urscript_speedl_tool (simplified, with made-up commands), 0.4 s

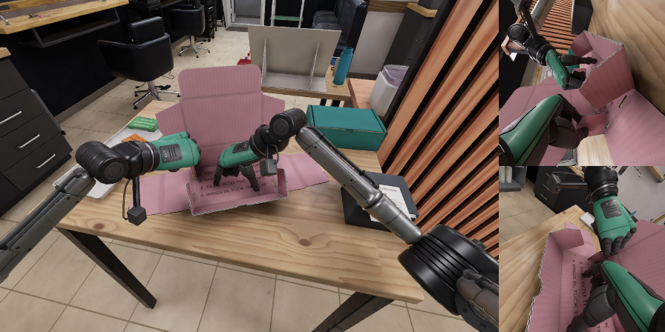R -30 419 366, -2 100 2, -97 -2 23, 63, tips 8 -7 124, 16 96 127, 6 45 65, -10 43 58, -22 41 52. L -144 379 411, -8 71 70, -96 14 -25, 0, tips 15 -41 123, 16 -53 125, 6 -45 63, -10 -43 56, -22 -42 51. Base. Head -6 34. Camera 434, 1 69 72, 100 -2 0

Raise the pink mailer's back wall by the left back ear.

right: speedl(in_tool([0.000, 0.000, -0.023, 0.00, 0.00, 0.00]), a=5)
right: rq_move(75)
right: set_thumb([0.002, -0.033, -0.007])
right: set_index([0.001, 0.035, -0.008])
right: set_middle([0.000, -0.001, 0.020])
right: set_ring([0.000, -0.004, 0.014])
right: set_little([0.002, -0.003, 0.012])
left: speedl(in_tool([0.030, 0.009, 0.011, -0.08, 0.04, -0.06]), a=5)
left: rq_move(255)
left: set_thumb([0.000, 0.000, 0.000])
left: set_index([0.000, 0.000, 0.000])
left: set_middle([0.000, 0.000, 0.000])
left: set_ring([0.000, 0.000, 0.000])
left: set_little([0.000, 0.000, 0.000])
set_base([0.000, 0.000, 0.000])
set_head([0.00, 0.00])
